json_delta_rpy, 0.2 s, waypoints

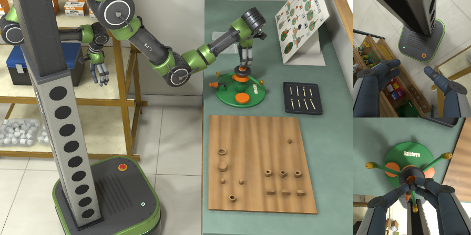R 627 -185 1006, -1 -7 -100, -27 -96 7, 11, tips 0 -15 144, 12 14 146, -12 12 146. L 116 189 827, -9 -39 -92, -24 90 -36, 49, tips 0 34 146, 12 -32 146, -12 -33 147. Base. Camera -292 -1390 2118, 33 64 -69, 89 -46 -1

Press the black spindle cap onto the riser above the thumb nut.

{"right": {"position": {"x": -0.1, "y": -0.7, "z": 5.2}, "grip": 0.11, "thumb": {"thumb_x": 0.0, "thumb_y": -2.0, "thumb_z": 1.0}, "index": {"index_x": 0.0, "index_y": 0.1, "index_z": 0.0}, "middle": {"middle_x": 0.0, "middle_y": 1.0, "middle_z": 1.0}}, "left": {"position": {"x": -0.1, "y": 0.1, "z": -0.4}, "rotation": {"roll": 0.0, "pitch": -0.1, "yaw": 0.0}, "thumb": {"thumb_x": 0.0, "thumb_y": 0.2, "thumb_z": 0.0}, "index": {"index_x": 0.0, "index_y": -0.3, "index_z": 0.0}, "middle": {"middle_x": 0.0, "middle_y": -0.6, "middle_z": 0.0}}, "base": {"forward": -0.1, "left": 0.0, "turn_left": 0.0}}
